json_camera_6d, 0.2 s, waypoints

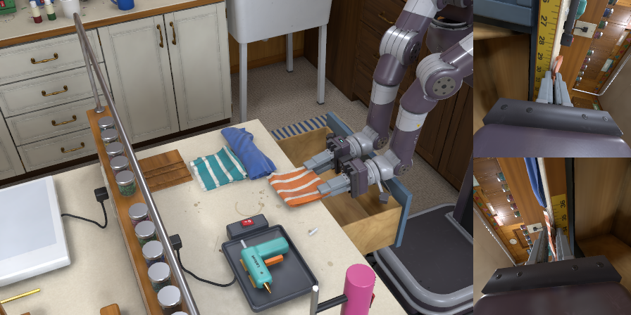R 203 32 1459, -88 42 -23, 16 72 68, 20. L 230 90 1390, -93 35 -14, -18 -72 -67, 7. Base. Camera 1780, -4 -76 -64
{"right": {"position": [0.203, 0.032, 1.459], "rotation": [-0.445, -0.560, 0.699, 0.165, 0.716, 0.678], "gripper": 0.020}, "left": {"position": [0.230, 0.090, 1.390], "rotation": [0.335, 0.597, -0.729, -0.178, -0.720, -0.671], "gripper": 0.007}, "base": [0.000, 0.000, 0.000]}

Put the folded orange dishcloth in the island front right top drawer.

{"right": {"position": [0.200, 0.033, 1.458], "rotation": [-0.445, -0.560, 0.699, 0.165, 0.716, 0.678], "gripper": 0.020}, "left": {"position": [0.230, 0.090, 1.390], "rotation": [0.334, 0.597, -0.729, -0.177, -0.720, -0.671], "gripper": 0.008}, "base": [0.000, 0.000, 0.000]}
